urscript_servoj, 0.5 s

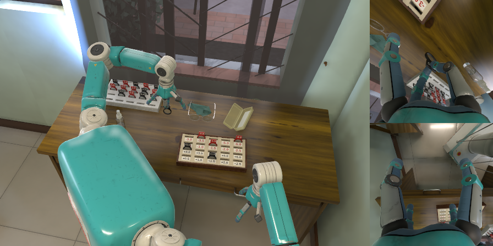R joints 75 71 -42 119 103 -108 -23, 397 -277 181, 0 0 -100, 0 100 0, 126, tips 0 -73 123, 72 0 123, 0 72 123, -72 0 123. L joints 87 84 -65 120 -73 93 -74, 397 317 167, -1 0 -100, -65 -76 0, 0, tips 0 6 123, 77 0 121, 0 -7 123, -85 0 118. Torso joints 303. Base. Camera -80 -592 1197, 35 56 -75, 85 -53 0
servoj([1.3025, 1.2374, -0.7281, 2.0826, 1.7897, -1.8773, -0.4036]) # right
rq_move(0) # right
set_thumb([0.000, -0.073, 0.123]) # right
set_index([0.072, 0.000, 0.123]) # right
set_middle([0.000, 0.072, 0.123]) # right
set_ring([-0.072, 0.000, 0.123]) # right
servoj([1.5247, 1.4714, -1.1298, 2.0942, -1.2822, 1.6306, -1.2963]) # left
rq_move(255) # left
set_thumb([0.000, 0.006, 0.123]) # left
set_index([0.077, 0.000, 0.121]) # left
set_middle([0.000, -0.007, 0.123]) # left
set_ring([-0.085, 0.000, 0.118]) # left
set_torso([0.303])
set_base([0.000, 0.000, 0.0000])

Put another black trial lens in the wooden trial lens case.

servoj([1.3056, 1.2377, -0.7265, 2.0807, 1.7930, -1.8798, -0.4039]) # right
servoj([1.6527, 1.0549, -1.2097, 1.8856, -1.3522, 1.6385, -1.0639]) # left
set_thumb([0.000, 0.000, 0.119]) # left
set_middle([0.000, 0.004, 0.117]) # left
set_torso([0.302])
